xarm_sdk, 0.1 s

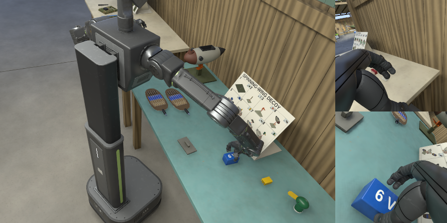R 290 -536 851, 1 1 -100, 48 88 1, 52, tips 12 8 104, 20 72 105, 6 73 106, -8 34 55, -18 32 50. L 545 427 1087, 57 -22 -79, -66 -69 -29, 50, tips 12 -7 104, 20 -70 105, 6 -70 105, -8 -34 55, -18 -33 50. Base. Camera -596 -833 1888, 56 48 -67, 70 -71 8
right.set_servo_cartesian([289.8, -535.9, 850.5, 179.4, 0.2, 151.6])
right.set_gripper_position(552)
right.move_thumb(12.5, 7.8, 104.3)
right.move_index(20.1, 72.0, 105.4)
right.move_middle(5.6, 73.5, 105.5)
right.move_ring(-8.1, 34.1, 55.3)
right.move_little(-18.3, 32.3, 49.9)
left.set_servo_cartesian([545.0, 427.2, 1086.7, -159.6, -32.7, -55.3])
left.set_gripper_position(529)
left.move_thumb(12.3, -7.5, 104.0)
left.move_index(19.9, -70.1, 105.2)
left.move_middle(5.7, -70.4, 105.5)
left.move_ring(-8.3, -34.0, 55.3)
left.move_little(-17.9, -33.1, 49.9)
base.move(0.0, 0.0, 0.0)

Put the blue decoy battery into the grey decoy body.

right.set_servo_cartesian([289.8, -535.9, 844.8, 179.6, 0.3, 151.6])
right.set_gripper_position(460)
right.move_thumb(12.5, 12.8, 104.3)
right.move_index(20.1, 67.0, 105.4)
right.move_middle(5.6, 68.5, 105.5)
right.move_ring(-8.1, 34.2, 54.9)
right.move_little(-18.2, 32.3, 49.9)
left.set_servo_cartesian([545.1, 427.1, 1086.6, -159.7, -32.7, -55.2])
left.set_gripper_position(528)
left.move_thumb(12.4, -7.5, 104.0)
left.move_index(19.5, -70.2, 104.9)
left.move_ring(-8.3, -34.2, 55.5)
left.move_little(-17.7, -33.1, 50.0)
base.move(0.0, 0.1, 0.0)
